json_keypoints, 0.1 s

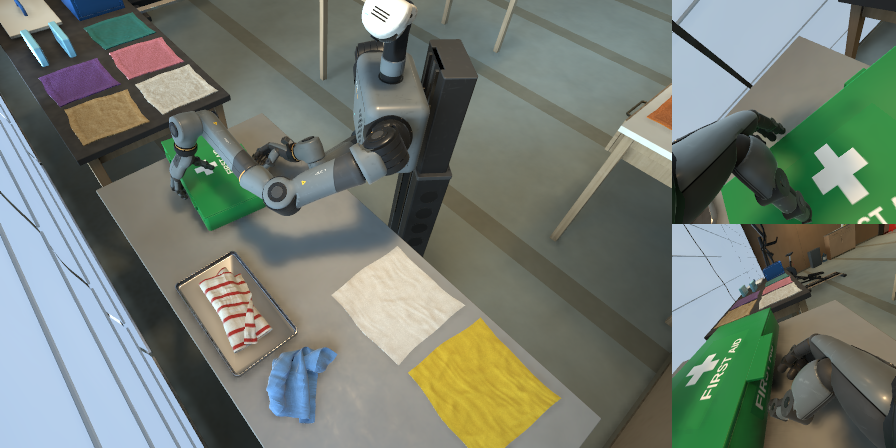R 458 -72 43, 78 30 -54, 26 -95 -14, 40, tips 17 18 124, 26 75 125, 6 75 125, -15 76 121. L 646 34 98, -37 -19 -91, -82 -40 41, 96, tips 17 13 122, 29 -106 123, 6 -107 125, -18 -107 121. Base. Camera 293 1003 1106, -7 -60 -80, -100 7 3
{"right": {"points": [364.1, -107.8, 108.7, 450.4, -43.4, 47.8, 466.2, -100.8, 39.2], "thumb": [16.6, 18.4, 123.7], "index": [26.1, 75.0, 124.9], "middle": [5.6, 75.2, 124.7], "ring": [-15.1, 75.5, 121.3]}, "left": {"points": [689.5, 56.9, 207.2, 598.0, 11.5, 121.6, 693.3, 57.4, 74.0], "thumb": [17.2, 12.9, 121.6], "index": [29.1, -106.2, 123.4], "middle": [5.6, -107.4, 124.5], "ring": [-17.9, -106.6, 121.3]}, "base": [0.0, 0.0, 0.000]}

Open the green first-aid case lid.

{"right": {"points": [376.8, -101.7, 108.6, 463.0, -37.0, 47.7, 479.0, -94.8, 39.0], "thumb": [16.6, 18.1, 123.7], "index": [25.9, 75.1, 124.9], "middle": [5.6, 74.7, 124.6], "ring": [-15.5, 75.3, 121.2]}, "left": {"points": [690.2, 55.4, 199.6, 598.4, 8.9, 115.0, 692.9, 55.4, 66.4], "thumb": [17.0, 13.1, 121.6], "index": [28.9, -106.9, 123.2], "middle": [5.6, -108.0, 124.1], "ring": [-17.9, -106.7, 121.3]}, "base": [-0.1, 0.0, 0.000]}
